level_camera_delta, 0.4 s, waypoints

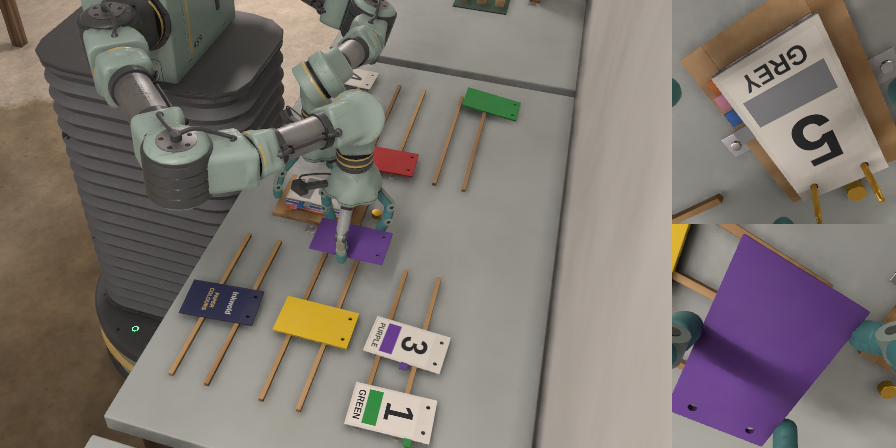R 46 875 903, 1 100 0, 28 0 96, 94, tips 0 -63 147, 45 27 147, -44 26 146. L -15 907 1055, 0 100 0, 30 0 95, 136, tips 0 76 147, 66 -38 147, -66 -38 147. Base. Camera 968, 1 69 72, 100 -2 0

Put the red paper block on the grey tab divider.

R500500500500500500496t500503500i500499500m501497500 L551466554500498500501t500501500i500500500m500500500 B500500500
